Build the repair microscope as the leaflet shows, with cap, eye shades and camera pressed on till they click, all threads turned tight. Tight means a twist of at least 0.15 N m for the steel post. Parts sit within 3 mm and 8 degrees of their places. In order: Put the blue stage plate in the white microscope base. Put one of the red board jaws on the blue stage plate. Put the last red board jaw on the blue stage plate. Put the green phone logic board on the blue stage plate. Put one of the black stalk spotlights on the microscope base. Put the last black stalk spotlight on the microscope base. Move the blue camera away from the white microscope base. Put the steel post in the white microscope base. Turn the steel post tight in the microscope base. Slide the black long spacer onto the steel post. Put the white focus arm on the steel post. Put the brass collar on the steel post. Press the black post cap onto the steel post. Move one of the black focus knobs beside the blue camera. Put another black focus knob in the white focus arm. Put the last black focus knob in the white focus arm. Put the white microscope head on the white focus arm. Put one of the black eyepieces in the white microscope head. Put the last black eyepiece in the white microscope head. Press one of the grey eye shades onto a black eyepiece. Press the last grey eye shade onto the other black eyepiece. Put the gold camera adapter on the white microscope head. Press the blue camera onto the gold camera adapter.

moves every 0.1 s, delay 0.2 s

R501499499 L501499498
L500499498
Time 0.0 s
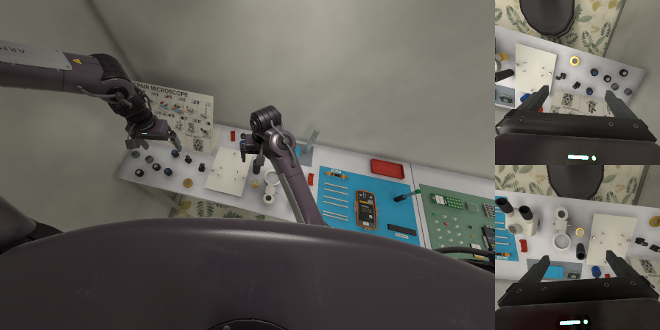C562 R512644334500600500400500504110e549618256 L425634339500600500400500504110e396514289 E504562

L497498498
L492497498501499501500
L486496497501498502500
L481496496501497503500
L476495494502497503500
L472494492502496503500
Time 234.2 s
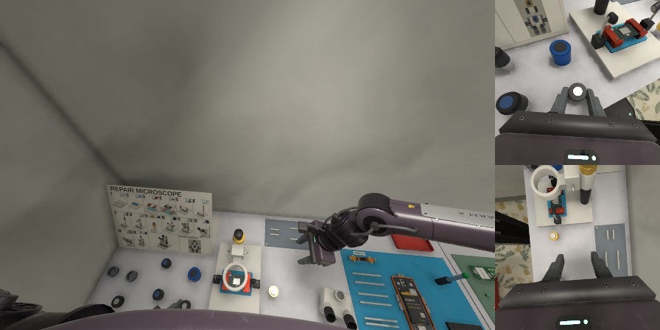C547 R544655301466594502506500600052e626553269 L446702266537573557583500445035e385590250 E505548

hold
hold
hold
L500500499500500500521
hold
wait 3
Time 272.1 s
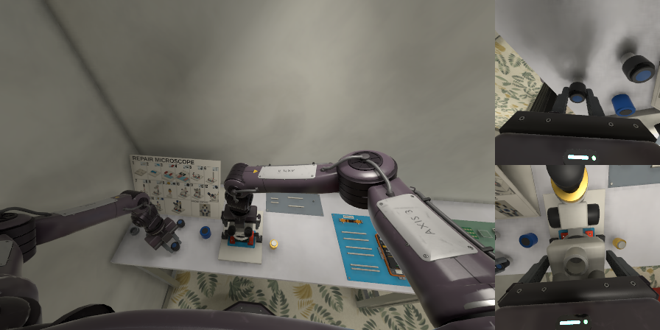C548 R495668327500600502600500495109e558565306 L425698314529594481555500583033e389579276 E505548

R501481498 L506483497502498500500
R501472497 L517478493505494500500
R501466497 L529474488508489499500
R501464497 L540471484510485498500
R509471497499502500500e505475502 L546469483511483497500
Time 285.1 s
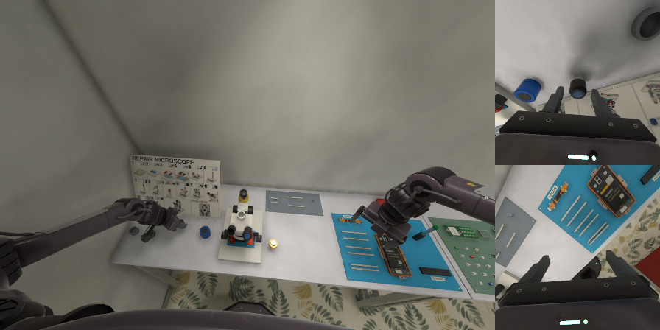C548 R607655317501600501567500426109e631551255 L423697341519594529417500555054e386585267 E505548

hold
hold
L500499499500500500460
L500499499500500500460
L500499499500500500460
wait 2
L500499499500500500460
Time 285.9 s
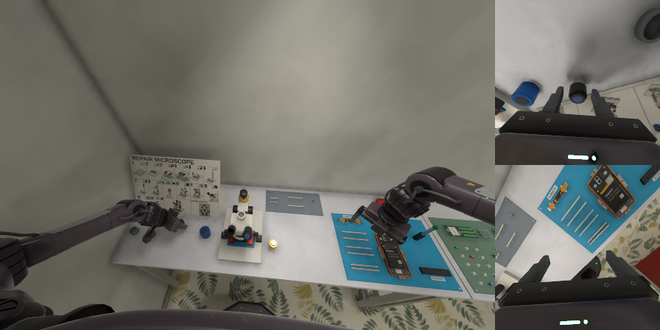C548 R607655317501600501567500426109e631551256 L423698341519594528417500555051e386585267 E505548

L500500499500500500467
hold
L500496499
L500489499
L504482497501500500500
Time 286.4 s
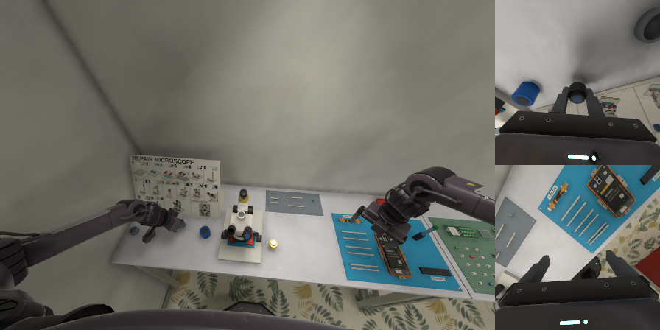C548 R607655317501600501567500426109e631551256 L423697341519594528417500555033e386585267 E505548

L511478491503500499500
L520474483506500499500
L529469476509500499500
L535466473511500499500
L537466472511501498500
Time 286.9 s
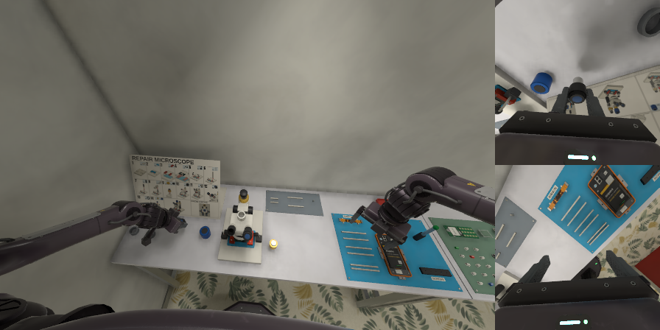C548 R607655317502600501567499426109e631551255 L431684335519591536417496555033e380577260 E505548

L538466473512501498500
L539467474513500498500
L540467473513500498500
L541467473513500498500e502507496
L541467475514500498500
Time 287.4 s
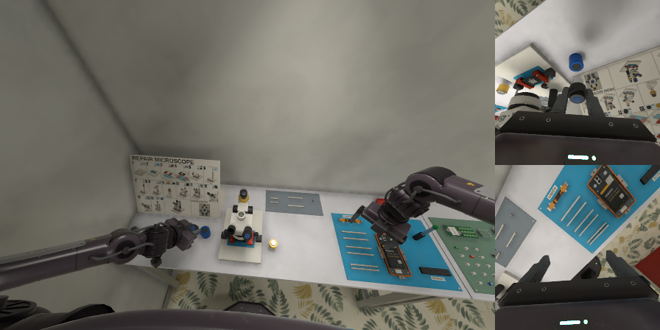C548 R607655317501600501567500426109e631551256 L453666321522580556417485553033e376571253 E505548

L541467477515500499500e514537491
L540469478515500499500e522551485
L537470481515499499500
L533472484514499499500
L528477488512499500500
